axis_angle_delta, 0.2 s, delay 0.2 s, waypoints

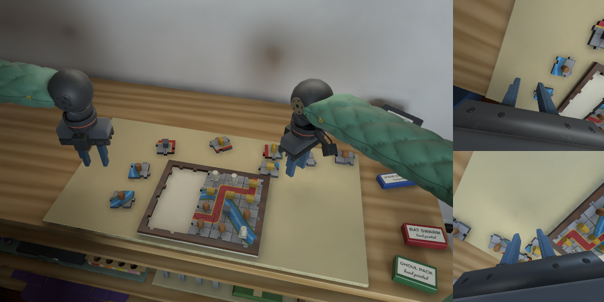R 709 -332 81, -1 1 -100, -84 54 1, 34. L 577 148 95, 0 0 -100, 27 -96 0, 34. Camera 77 -316 733, 69 18 -70, 27 -96 2

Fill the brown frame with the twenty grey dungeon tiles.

right position: 12.5 -11.6 -0.5; rotation: 0.00 -0.02 1.00 33.1
left position: 0.0 0.0 0.0
